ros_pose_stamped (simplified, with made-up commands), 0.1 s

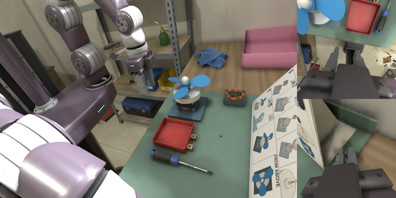R 713 -80 62, 56 53 -63, 69 -72 1, 13. L 298 189 202, 0 0 -100, -1 -100 0, 42. Base. Camera 588 -219 497, -49 66 -57, 87 44 -24
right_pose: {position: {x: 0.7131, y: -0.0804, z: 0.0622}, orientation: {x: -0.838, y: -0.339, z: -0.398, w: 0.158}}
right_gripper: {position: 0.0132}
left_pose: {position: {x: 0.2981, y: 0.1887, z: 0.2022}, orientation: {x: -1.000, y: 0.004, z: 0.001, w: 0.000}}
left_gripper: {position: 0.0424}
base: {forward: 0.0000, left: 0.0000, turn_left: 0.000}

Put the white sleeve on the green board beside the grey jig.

right_pose: {position: {x: 0.6873, y: -0.1053, z: 0.0915}, orientation: {x: -0.838, y: -0.343, z: -0.392, w: 0.162}}
right_gripper: {position: 0.0000}
left_pose: {position: {x: 0.2980, y: 0.1885, z: 0.2023}, orientation: {x: -1.000, y: 0.004, z: 0.000, w: 0.000}}
base: {forward: 0.0002, left: 0.0001, turn_left: 0.000}
